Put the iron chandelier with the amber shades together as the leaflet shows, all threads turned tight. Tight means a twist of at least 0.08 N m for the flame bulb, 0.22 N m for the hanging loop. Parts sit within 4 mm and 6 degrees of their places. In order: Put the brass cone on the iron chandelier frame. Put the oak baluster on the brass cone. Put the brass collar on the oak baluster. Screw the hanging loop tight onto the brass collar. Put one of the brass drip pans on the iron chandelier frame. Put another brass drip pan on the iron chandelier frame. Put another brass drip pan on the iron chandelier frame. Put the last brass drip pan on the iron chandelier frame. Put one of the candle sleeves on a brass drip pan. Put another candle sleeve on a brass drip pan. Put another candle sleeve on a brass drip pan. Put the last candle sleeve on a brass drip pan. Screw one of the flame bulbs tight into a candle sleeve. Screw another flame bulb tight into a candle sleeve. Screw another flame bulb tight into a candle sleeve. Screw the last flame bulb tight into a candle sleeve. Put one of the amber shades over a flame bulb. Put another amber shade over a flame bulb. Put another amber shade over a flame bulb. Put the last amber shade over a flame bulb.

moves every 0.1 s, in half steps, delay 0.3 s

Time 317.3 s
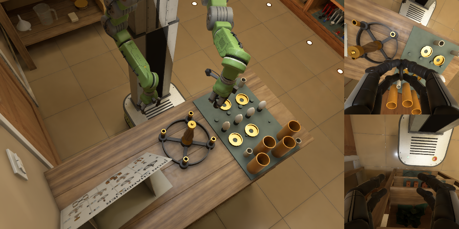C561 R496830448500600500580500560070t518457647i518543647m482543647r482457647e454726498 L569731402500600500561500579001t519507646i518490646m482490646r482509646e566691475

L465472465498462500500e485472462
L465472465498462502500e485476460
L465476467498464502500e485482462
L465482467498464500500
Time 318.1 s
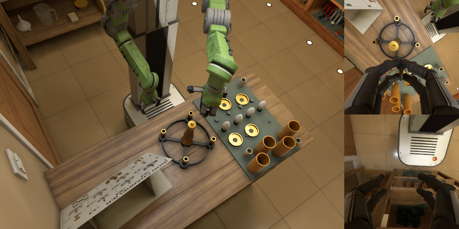C561 R496830448500600500580500560070t518457647i518543647m482543647r482457647e454726498 L553721385500600501509499600001t519507646i518490646m482490646r482509646e559680458

L494528498
L500508502
hold
hold
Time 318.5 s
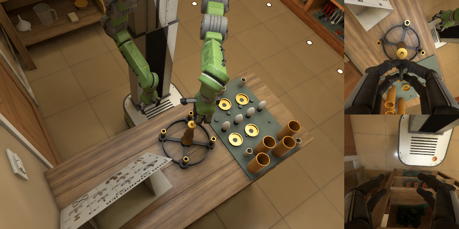C561 R496830448500600500580500560070t518457647i518543647m482543647r482457647e454726498 L548727379501600501493499600001t519507646i518490646m482490646r482509646e557682453

L500498504
hold
L494500504
L484502504500500502500
L476504505
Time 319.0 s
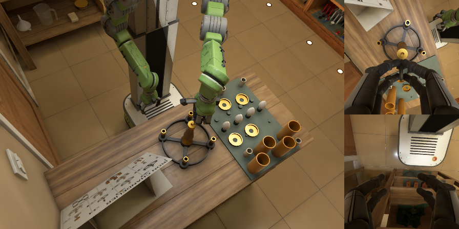C561 R496830449500600500580500560070t518457647i518543647m482543647r482457647e454726498 L548727379500600500494500600001t519507646i518490646m482490646r482509646e557684453

L476502503498500502500
L482502502498500502500
hold
hold
